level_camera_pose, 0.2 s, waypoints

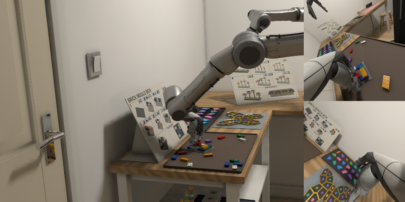R 427 231 2014, 0 100 0, -97 0 23, 104, tips 9 -10 133, 25 112 135, 7 113 135, -11 113 131. L 152 489 1555, 6 100 -4, -57 0 -82, 2, tips 18 -38 122, 19 -63 123, 7 -47 72, -11 -44 64. Camera 528, -1 19 98, 100 6 0
R607558754500600500403500523104t500500500i500500500m500500500r500500500 L538622639506600496443500418002t500500500i500500500m500500500r500500500

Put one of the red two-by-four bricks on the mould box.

L539623639502600492443494418000t500496499i500503499
